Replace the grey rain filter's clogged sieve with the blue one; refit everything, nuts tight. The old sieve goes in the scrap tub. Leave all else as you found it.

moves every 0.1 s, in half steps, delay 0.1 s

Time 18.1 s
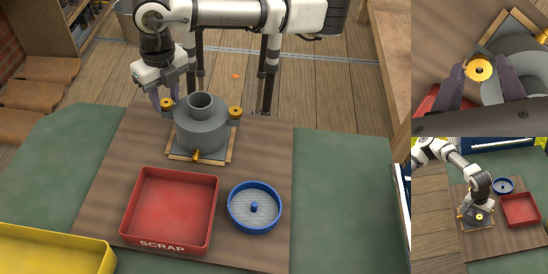C550 R476635391500600500578500562038e561595415

R500500500500610500500e502502499
R500502500500610500500e500498500
R500500500500610500500e500500500
R500500500500610500500e501498502
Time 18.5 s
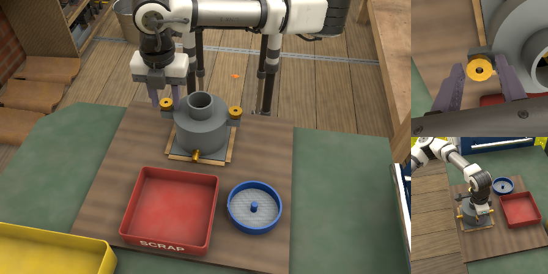C550 R476635391500600500597500476038e561595415

R500500500500610500500
R500498500498606501480
R500500500500582500500e497518493
R500502500500552500500
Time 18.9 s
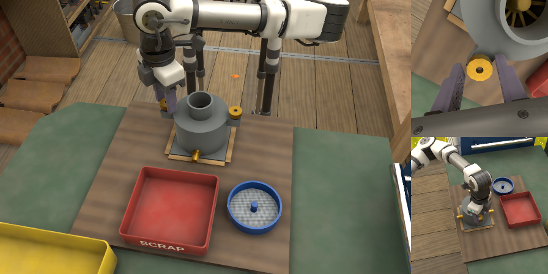C550 R476635391500600500559500419038e561597414

R500500500500524500500
R500500500500508500500
hold
hold
